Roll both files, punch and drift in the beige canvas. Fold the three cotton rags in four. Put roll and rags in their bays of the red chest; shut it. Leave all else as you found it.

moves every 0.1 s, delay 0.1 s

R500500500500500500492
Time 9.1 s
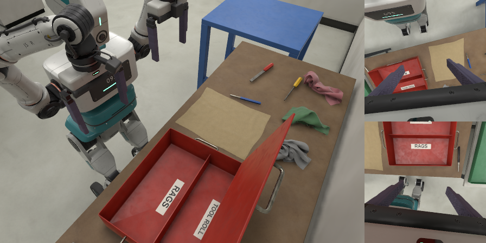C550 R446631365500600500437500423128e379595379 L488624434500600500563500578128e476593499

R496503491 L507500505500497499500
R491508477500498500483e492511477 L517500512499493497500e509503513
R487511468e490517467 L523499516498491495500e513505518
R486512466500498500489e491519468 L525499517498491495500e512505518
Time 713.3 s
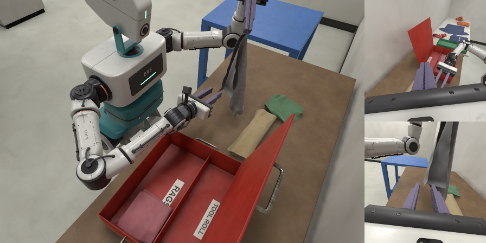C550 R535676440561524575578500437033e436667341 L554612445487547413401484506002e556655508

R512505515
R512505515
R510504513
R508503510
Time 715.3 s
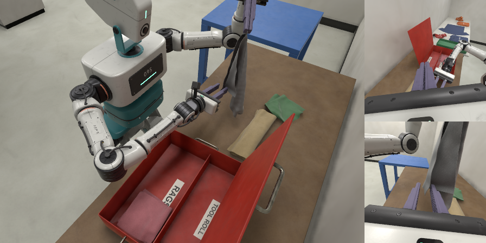C550 R542679449561524575578500437030e447663346 L554612445487547413401484506002e556655508

hold
hold
hold
R500501500500500500493
R500503501500500500486
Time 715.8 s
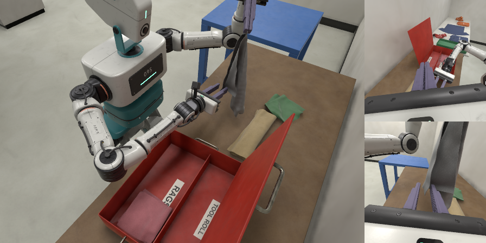C550 R542679449561524575578500437030e447663346 L554612445487547413401484506002e556655508

R500504501
R500503501500500500483
R501502502
R502502502500500500497
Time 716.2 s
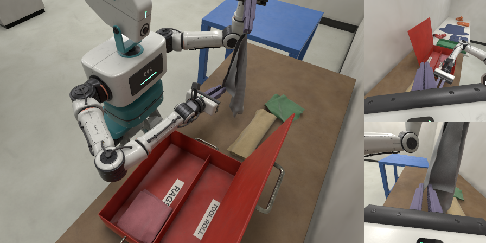C550 R542680450561524575578500437013e447664346 L554612445487547413401484506002e556655508

R502501502
R502501502500500500495
R502500502500500500495
hold
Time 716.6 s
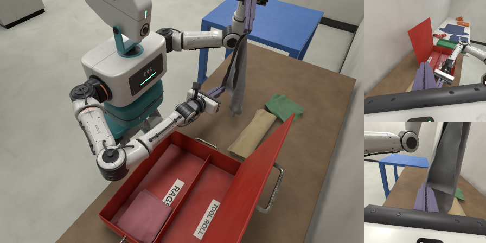C550 R543681451561524576578500437002e448664347 L554612445487547413401484506002e556655508

hold
R500500500
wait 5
R497497495497501501500 L501499501500494504500e500499510
R494495490494501502500 L503499502500487508500e500500519
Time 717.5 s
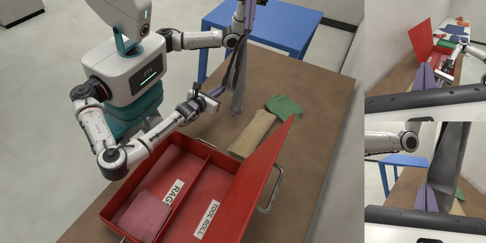C550 R543681451561524575578500437002e449663347 L554612445487547412402483505002e556655508

R492493488493501503500 L503500503500485509500e500500522
R491492487493501503500 L503500503501485510500e499497524
R491491485493502502500 L503501504501485510500e498495524
R490491484494502502500 L503501505500486510500e498497521
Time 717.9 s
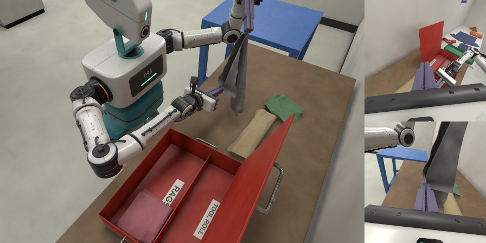C550 R540678445562535571576496436002e444656345 L556612446501547412406470482002e555655518

R490491484494501503500 L503501504500486510500e497496520
R491490484493501503500 L504502504501485510500e495491522
R491490484493501502500 L504502505501485510500e495491519
R491488485493501502500 L504501505500485509500e495491516
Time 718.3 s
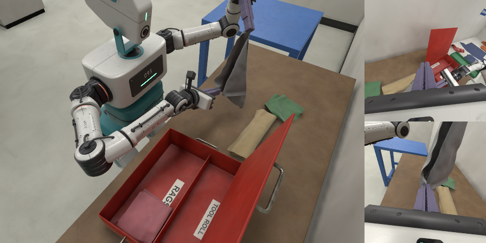C550 R535673438562544565575492434002e438650344 L557613448514549414419456462002e554652527

R493489485492502503500 L506502505500485509500e496492511
R494488484491502504500 L507504505501486509500e497493506
R494487483490502504500 L507505506501487509500e496492508
R494486483490502503500 L507506506501486509500e495492510
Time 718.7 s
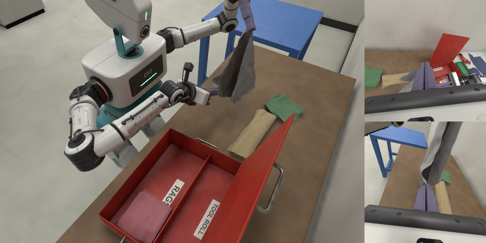C550 R532668431561554558574488434002e434644344 L560614450526553419436446445002e552648532

R495485483490502503500 L507506507501486509500e495492509
R496484482490502504500 L508507506501486509500e495492509
R496485484490503504500 L509508506500486509500e495493509
R497486485490503503500 L508509506500486509500e497496506
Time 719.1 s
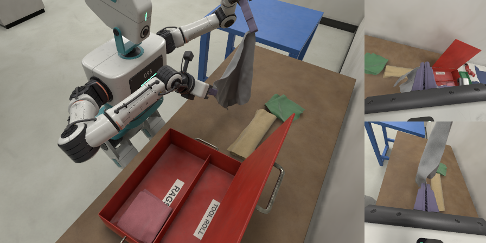C550 R530661423560565547572481434002e432636346 L563617453535558426457440433002e550645536

R499489487490502503500 L507510506501486510500e498495502
R501491488490502504500 L507510505501486509500e497493503
R502494490490502504500 L507512504501486509500e496494505
R502495491490502503500 L507513504501487509500e497495503
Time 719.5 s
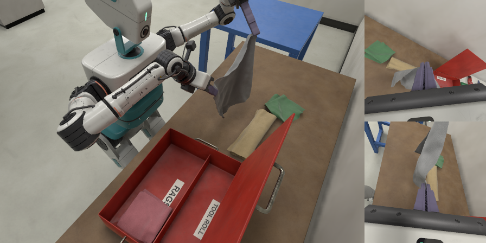C550 R529656417557575534571475435002e433628350 L567622455541564435482436426002e549642538

R503495491490503503500 L507515504501487508500e498498504
R503495491490503503500 L507517503501487508500e497497505
R503496492490502504500 L507519503500487509500e498499504
R503496492490502504500 L507519502500487509500
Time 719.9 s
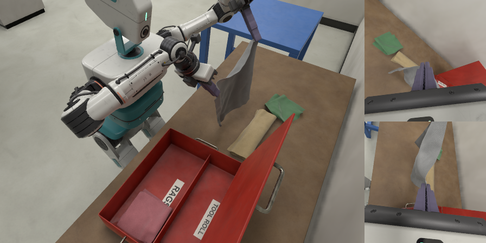C550 R530654413554582520571469436002e436622356 L570629457545570444506436424002e547641540

R503497493490502503500 L507520502501487508500
R503498493490502503500 L506521501501488508500e500499500
R503498494490503503500 L504519501501487509500e498496502
R502499495490503503500 L503518501501487509500e499497499
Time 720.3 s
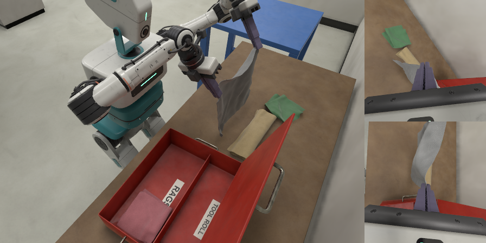C550 R532653410550587506571464439002e440616362 L573638458545576454529439426002e547641540

R502500495490502503500 L503518500501489508500
R502501495491502503500 L503517499500490507500
R502501497492502503500 L502517499500490506500e500499499
R501501497492502502500 L501517499501490506500e499497501
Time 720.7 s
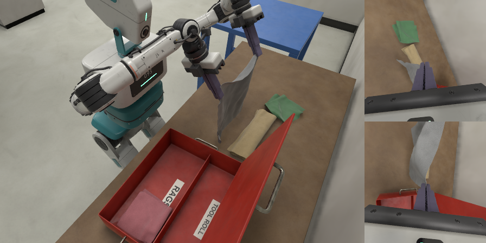C550 R532653408545589492570459442002e444612369 L574646458543582462548444433002e548641539

R501502497492502502500 L501516500501490506500e500498499
R501503498492502503500 L501515500500490507500e501499497
R502502498491501503500 L501513500500490507500
R501501497492501503500 L501510500500491506500
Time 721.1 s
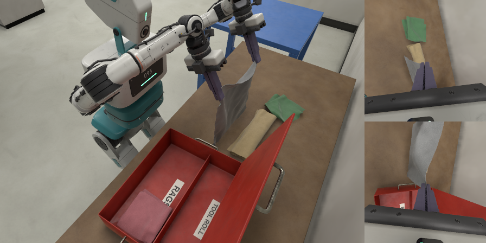C550 R533654407541589479571455446002e447610375 L574653458540586469563450441002e548640539

R500500498495501501500 L500506500501494504500
R500500500
R500500500500500500500 L500499500500500500500
R500500500 L500499500
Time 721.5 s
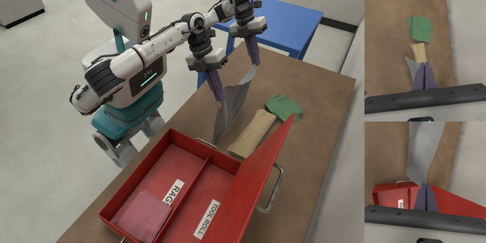C550 R533654406539588473571452448002e449608378 L575655457538588473570453446002e548639537

hold
hold
hold
hold
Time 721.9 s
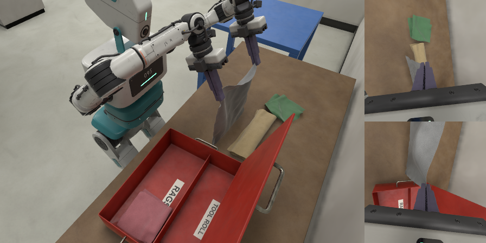C550 R533654406539588474571453448002e449608378 L575655457538588473569453445002e548639537

hold
hold
hold
hold
hold
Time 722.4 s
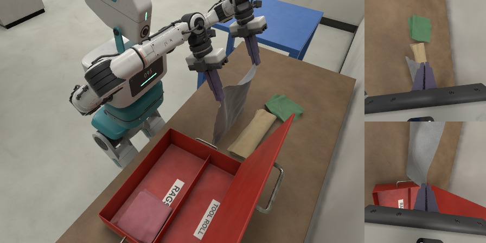C550 R533654406539588474571453448002e449608378 L575655457538588473569453445002e548639537

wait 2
R504502500 L503502502
R508504500499500499500 L507503504499499499500
R510505499498500499500 L509504505498499499500
R510505499 L509505505498499499500
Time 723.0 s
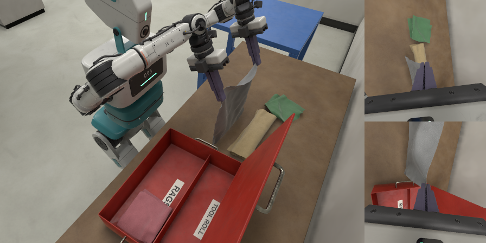C550 R535655406540588473571452448002e450609379 L576655458539588472569452446002e548640538

R509506500499501499500 L508506504
R507507500498501499500 L506507503499499499500
R502510501e501500502 L503510503
R499513502500499500500e499501498 L499513503500500500500
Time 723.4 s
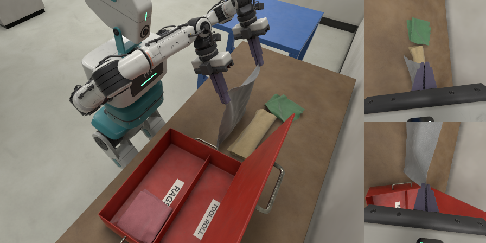C550 R539658406540587471570450449002e453610380 L579658460540587471569450448002e548643541

R496514502501500501500e500502496 L497514503501500501500
R495514503e501503497 L496514504501500502500
R493512506501500502500e500502498 L493512506501500502500
R491509507502500503500e499501498 L491509507502500503500
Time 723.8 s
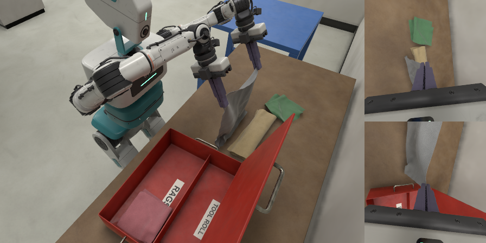C550 R537664407539587471570451449002e453611379 L578664462540587472570451447002e548646544

R488507508502500503500 L488507508502500503500
R486506509502500502500 L485507509502500503500
R484506511502500502500 L485506511502500503500
R484507511502500503500 L484507512502500503500
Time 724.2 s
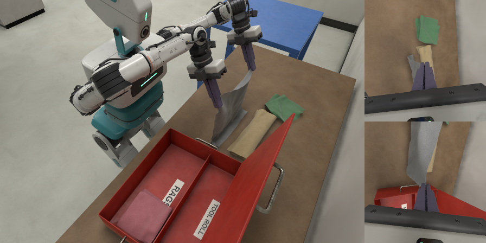C550 R532667411536589474572455447002e452611379 L573668465537589474571455446002e547647547

R484509511502500503500 L484509511502500503500
R484511512502500503500 L484511511502500504500
R484513512502500504500e498499500 L484512512503500504500
R483514512502500504500 L483513513503500503500
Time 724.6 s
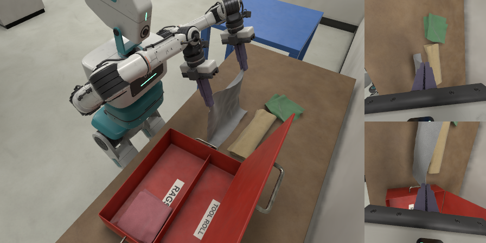C550 R525671416533591476574459446002e451611378 L566672470532592476573460445002e545649550

R483514512503500503500 L483514512502500503500
R484514512503500503500 L484514511502500504500
R484514512503500504500 L484515511503500505500
R484515512503500505500 L484515512504500505500e495501508
